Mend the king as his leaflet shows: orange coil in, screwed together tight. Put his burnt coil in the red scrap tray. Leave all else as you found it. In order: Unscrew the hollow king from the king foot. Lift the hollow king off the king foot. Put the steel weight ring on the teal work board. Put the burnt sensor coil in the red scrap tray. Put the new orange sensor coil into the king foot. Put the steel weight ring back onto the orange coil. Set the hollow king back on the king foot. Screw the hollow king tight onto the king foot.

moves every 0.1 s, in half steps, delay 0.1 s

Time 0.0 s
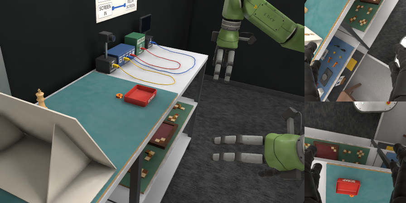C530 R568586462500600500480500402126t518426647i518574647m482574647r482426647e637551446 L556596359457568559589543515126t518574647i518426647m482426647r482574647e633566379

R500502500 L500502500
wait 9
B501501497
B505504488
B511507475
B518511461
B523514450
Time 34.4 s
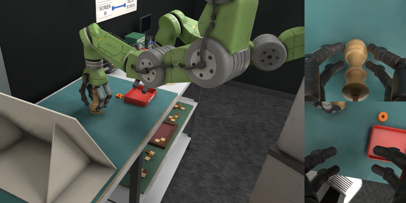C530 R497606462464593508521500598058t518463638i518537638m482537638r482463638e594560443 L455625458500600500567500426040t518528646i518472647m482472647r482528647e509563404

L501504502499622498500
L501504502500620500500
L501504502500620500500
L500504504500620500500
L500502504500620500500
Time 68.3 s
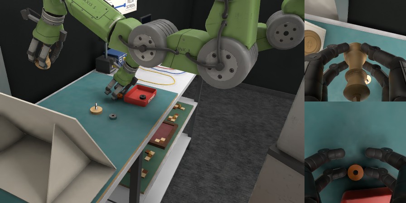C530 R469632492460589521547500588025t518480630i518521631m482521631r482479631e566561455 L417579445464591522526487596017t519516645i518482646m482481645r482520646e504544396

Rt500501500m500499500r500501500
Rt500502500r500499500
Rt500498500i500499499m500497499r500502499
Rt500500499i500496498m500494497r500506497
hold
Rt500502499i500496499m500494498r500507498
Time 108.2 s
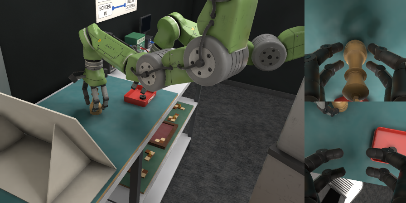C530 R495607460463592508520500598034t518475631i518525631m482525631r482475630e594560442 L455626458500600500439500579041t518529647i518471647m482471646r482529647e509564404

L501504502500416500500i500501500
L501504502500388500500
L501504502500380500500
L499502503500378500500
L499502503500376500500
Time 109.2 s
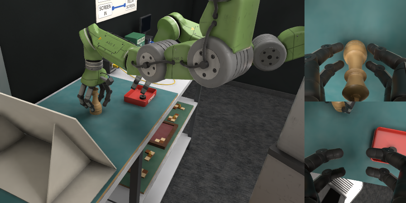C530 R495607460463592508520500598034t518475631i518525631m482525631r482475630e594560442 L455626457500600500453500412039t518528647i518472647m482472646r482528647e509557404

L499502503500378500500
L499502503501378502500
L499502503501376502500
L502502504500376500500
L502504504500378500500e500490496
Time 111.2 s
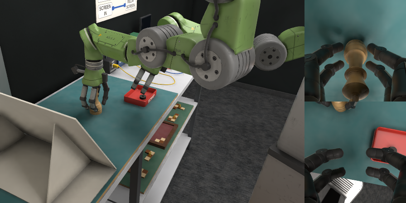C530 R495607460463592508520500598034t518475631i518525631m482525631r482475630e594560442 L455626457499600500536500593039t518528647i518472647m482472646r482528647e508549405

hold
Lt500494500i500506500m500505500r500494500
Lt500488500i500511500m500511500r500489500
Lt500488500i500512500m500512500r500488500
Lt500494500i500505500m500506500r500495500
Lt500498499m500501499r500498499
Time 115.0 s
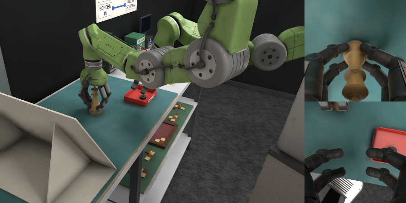C530 R495607460463592508520500598034t518475631i518525631m482525631r482475630e594560442 L454626458499600500408499539016t519514645i518482646m482481646r482519646e509563404

L503510501497618499500
L503508503497594499500
L503508501498550501500
L503508501500516500500
hold
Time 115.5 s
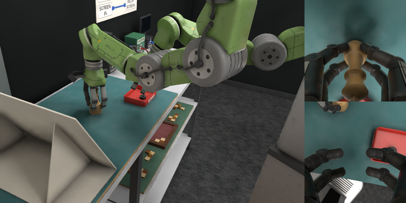C530 R495607460463592508520500598034t518475631i518525631m482525631r482475630e594560442 L454626458499600500449500586016t519514645i518482646m482481646r482519646e509565404

hold
L503506501500498500500t499490496i500518493m500518493r500481493
L503504501500494500500t499499499i500507497m500508497r500491497
L503504501498492501500t499510501i500495500m500496500r500504500
L502504504498490501500t499513501i500490500m500491500r500508500
L500504504500490500500t499514501i500488501m500490501r500509500
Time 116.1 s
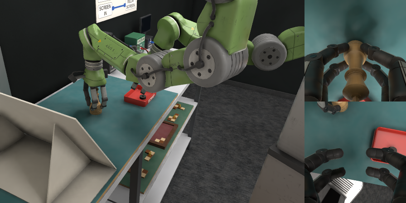C530 R495607460463592508520500598034t518475631i518525631m482525631r482475630e594560442 L455626457499600500446500584022t519519646i518481646m482479646r482521646e509565404

L500504504500488500500r500508500
L499502503500482500500t500502500i500497500m500498500r500503500
L499502503500470500500
L499502503500436500500t500498500i500501500r500499500
L502502504500402500500
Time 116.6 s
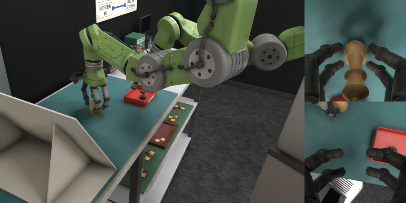C530 R495607460463592508520500598034t518475631i518525631m482525631r482475630e594560442 L455626457499600500430500572041t518529646i518472646m482472646r482529647e509564404

L502504504500384500500r500499500
L499504503500378500500
L499504503500378500500
L499502503501378502500
L502502504501378502500
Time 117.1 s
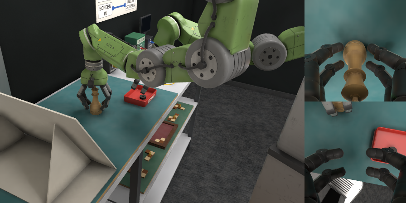C530 R495607460463592508520500598034t518475631i518525631m482525631r482475630e594560442 L455626457500600500403500477040t518528646i518472647m482472646r482528646e509561404

L502502504500376500500
L499504503500378500500
L499502503500378500500
L499504503502378499500
L499502503501378502500
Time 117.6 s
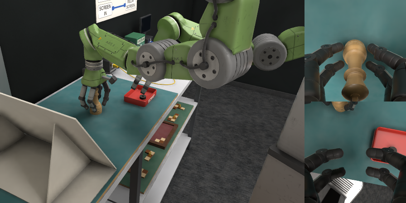C530 R495607460463592508520500598034t518475631i518525631m482525631r482475630e594560442 L455626457500600499474499403040t518528646i518472647m482472646r482528646e509557404

L499502503501378502500
L502502504500378500500
L502504504502376499500
L499504503500378500500
L499504503500378500500
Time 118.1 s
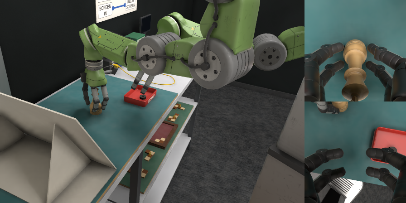C530 R495607460463592508520500598034t518475631i518525631m482525631r482475630e594560442 L455626457500600500573500432040t518528646i518472647m482472646r482528646e508553405

L499502503501378502500
L501502502501378502500e503490492
L501504502500376500500
L500502504500376500500
L500502504501378502500
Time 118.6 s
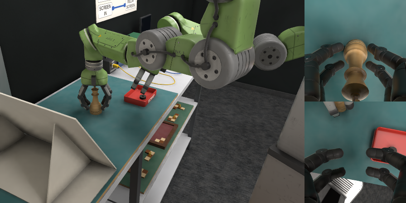C530 R495607460463592508520500598034t518475631i518525631m482525631r482475630e594560442 L455626457500600500595500533040t518528646i518472647m482472646r482528646e508549405

L500502504501378502500
L501504502500386500500
L499502503500426500500
L499502503500470500500
L500502504
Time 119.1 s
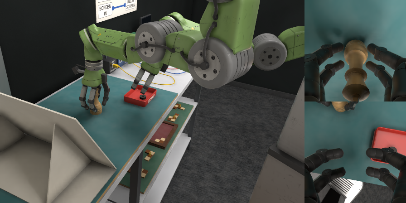C530 R495607460463592508520500598034t518475631i518525631m482525631r482475630e594560442 L455626457500600500536500593040t518528646i518472647m482472646r482528646e507546406

L502502504500500500500
hold
L499502503
L499504503
hold
Lt500495500i500505500m500505500r500495500
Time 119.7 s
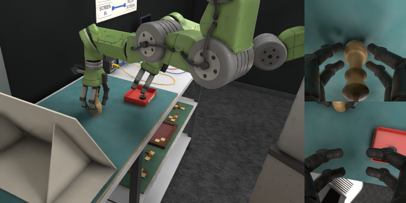C530 R495607460463592508520500598034t518475631i518525631m482525631r482475630e594560442 L455626457500600500536500593040t518528646i518472647m482472646r482528646e507546406

Lt500490500i500511500m500511500r500489500
Lt500489500i500512500m500511500r500488500
Lt500499500i500503500m500502500r500497500
Lt500496498i500507497m500507497r500493497
L501506502t500491495i500515493m500516493r500485493
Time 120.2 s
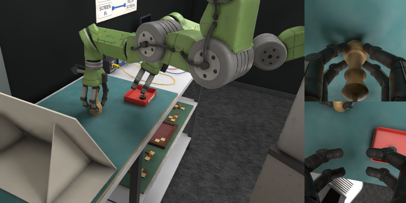C530 R495607460463592508520500598034t518475631i518525631m482525631r482475630e594560442 L455626457500600500536500593024t518521646i518480647m482479646r482520647e507546406

L499508503t500487495i500519492m500520492r500480492
Li500517493m500518493
Lt500491497r500481492
hold
L499508503500522500500
L499508503500562500500t499491497
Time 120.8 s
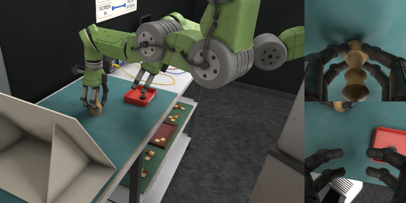C530 R495607460463592508520500598034t518475631i518525631m482525631r482475630e594560442 L455626457500600500537500593018t519516644i518482645m482481645r482519646e507546406

L501508502498594501500
L502508504498606501500
L501508502497608499500
L501508502499608498500
L501510502499608498500
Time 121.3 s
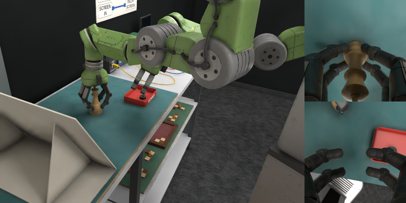C530 R495607460463592508520500598034t518475631i518525631m482525631r482475630e594560442 L455626457499600499593501536018t519516644i518482645m482481645r482519646e508549405

L501510502500608500500
L501508502498608501500
L501508502497610499500
L499510503497610499500
L501510502499608498500
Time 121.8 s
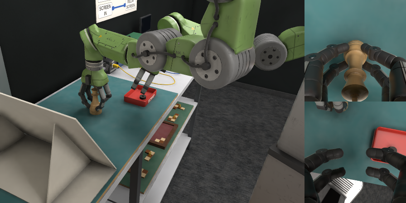C530 R495607460463592508520500598034t518475631i518525631m482525631r482475630e594560442 L455626458499600500584500446018t519516645i518482645m482481645r482519646e508552405

L500510500497608499500
L500510500497608499500
L500510500498608501500
L501510502498608501500
L501510502497608499500
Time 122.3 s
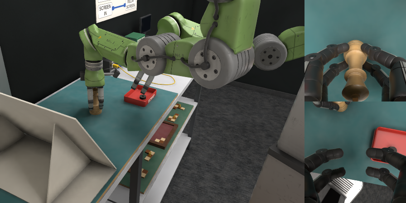C530 R495607460463592508520500598034t518475631i518525631m482525631r482475630e594560442 L455626458499600500505500400018t519516645i518482645m482481645r482519646e509555404

L501510502497608499500
L501510502497608499500
L501510502498608501500
L499510503498586501500
L499510503498546501500
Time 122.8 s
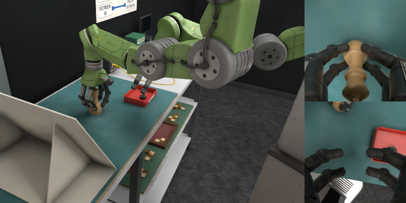C530 R495607460463592508520500598034t518475631i518525631m482525631r482475630e594560442 L455626458499600500423500436018t519516645i518482645m482481645r482519646e509558404

hold
hold
L500510500500502500500t500488495i500522490m500523490r500476490
L500516500t499477488i500536479m500537479r500462478
L501522502t499472484i500543472m500544472r500456471
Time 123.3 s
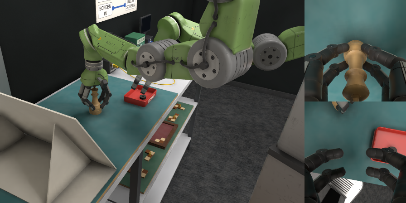C530 R495607460463592508520500598034t518475631i518525631m482525631r482475630e594560442 L455626458500600500416500446018t519516644i518482645m482481645r482519646e509558404

L501526502t499472484i500543471m500544471r500455470
L501532502497502499500
L500538500497504499500
L500542500497508499500
L500544500497522499500
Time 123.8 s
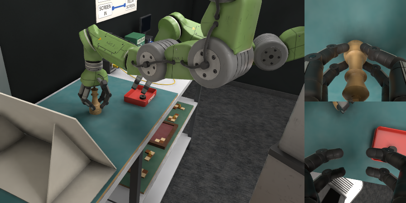C530 R496607460462592508520500598034t518475631i518525631m482525631r482475630e594560443 L455627458499600501415500448017t520515644i518482645m482481645r482519646e508558405

L500546500496538500500
L502546499496550500500
L502546499496554500500
L502546499497556499500
L502546499497556499500
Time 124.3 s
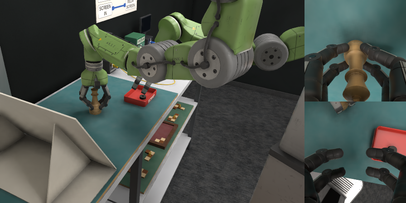C530 R496607460462592508520500598034t518475631i518525631m482525631r482475630e593560443 L455627458499600501402499482017t520515643i518482645m482481645r482519646e508559405

L502546499497544499500
L504546498496530500500
L506546498496522500500
L505546496496522500500
L507546495497522499500
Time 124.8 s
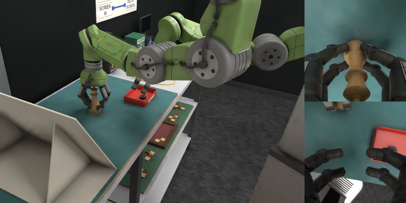C530 R496607460462592508520500598034t518475631i518525631m482525631r482475630e594560443 L454627458499600501401499511017t520515643i518482645m482482645r482520646e508560405

L507546495497522499500
L495506504499496498500
L497506503
hold
L503508503499500503500
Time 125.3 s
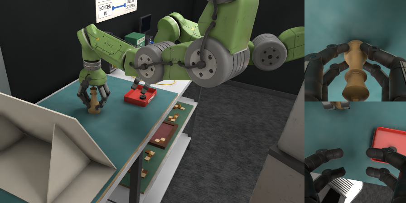C530 R495607460463593508520500598034t518475631i518525631m482525631r482475630e594560443 L453627459500600501401500515016t520515643i518482645m482482645r482519646e507560405

hold
L501502502500500500500
L501502502
hold
hold
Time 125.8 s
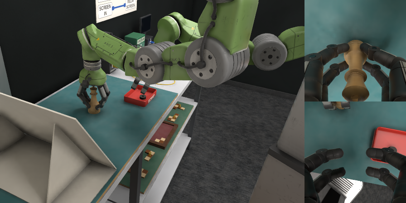C530 R495607460463592508520500598034t518475631i518525631m482525631r482475630e594560442 L453627459500600501401500514016t520515643i518482645m482482645r482519646e508560405

Li500543472m500543472r500456471
Lt499482491i500533482m500533482r500466481
Lt499500500i500509496m500509496r500489496
Lt499514503i500490501m500491501r500508501
Lt499516503i500487501m500487501r500511501
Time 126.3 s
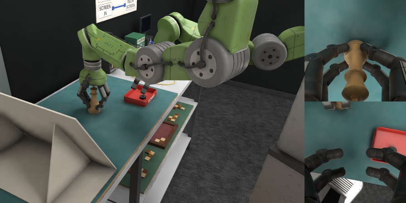C530 R495607460463592508520500598034t518475631i518525631m482525631r482475630e594560442 L453626459500600501401499515017t520516644i518482645m482482645r482520646e508560405

Lt499517503i500484502m500486502r500513501
Lt499507501i500491501m500492501r500508500
Lt499501500i500498500m500498500r500502500
L499500503t499498500
L501480502498506501500t500498500m500501500
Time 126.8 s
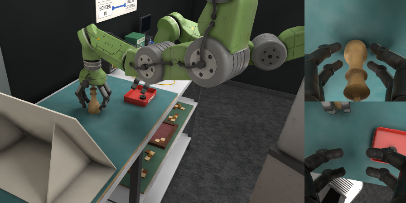C530 R495607460463592508520500598034t518475631i518525631m482525631r482475630e594560442 L453626459500600501401499515047t519532647i518469646m482469647r482531646e508560405

L502456504498514501500i500501500
L502428504498520501500
L502408504498524501500
L501394502498526501500
L494394501498526501500
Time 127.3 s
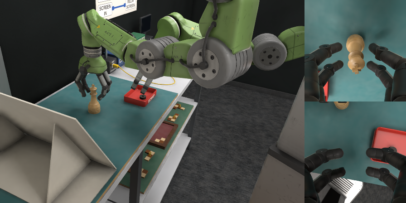C530 R495607460463592508520500598034t518475631i518525631m482525631r482475630e594560442 L454610459498600501404498529044t519530647i518470646m482470647r482530647e508553405

L471412493503508507500
L448436486511488515500
L434468478518472521500
L429490476520466522500
L431504476521464519500
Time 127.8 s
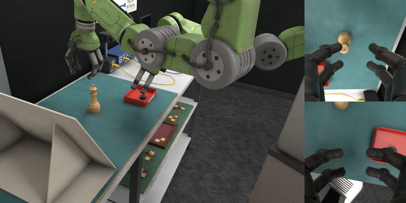C530 R495607460463592508520500598034t518475631i518525631m482525631r482475630e594560442 L443592455486599509404485524044t519530647i518470646m482470647r482530647e507551401

L431504477521462519500
L437506480523466518500
L445506483522470516500
L457504486516476513500
L468504492512484508500
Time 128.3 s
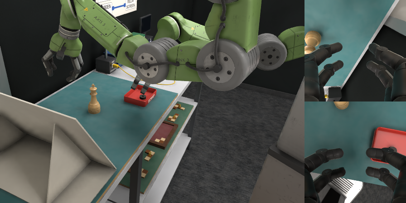C530 R495607460463592508520500598034t518475631i518525631m482525631r482475630e594560442 L426592449468593521405469491044t519530647i518470646m482470647r482530647e507556396

L483504496507492506500
L494504501
hold
hold
hold
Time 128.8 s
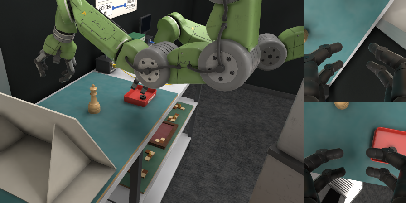C530 R495607460463592508520500598034t518475631i518525631m482525631r482475630e594560442 L423592448464591523407467485044t519530647i518470646m482470647r482530647e508557395

hold
hold
hold
hold
hold
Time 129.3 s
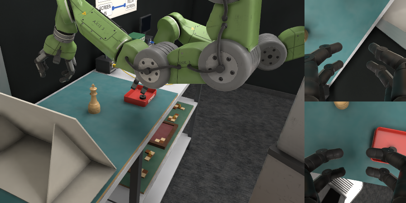C530 R495607460463592508520500598034t518475631i518525631m482525631r482475630e594560442 L423592448464591523407467485044t519530647i518470646m482470647r482530647e508557395

hold
hold
hold
hold
hold
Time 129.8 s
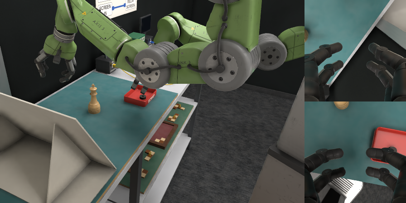C530 R495607460463592508520500598034t518475631i518525631m482525631r482475630e594560442 L423592448464591523407467485044t519530647i518470646m482470647r482530647e508557395

done
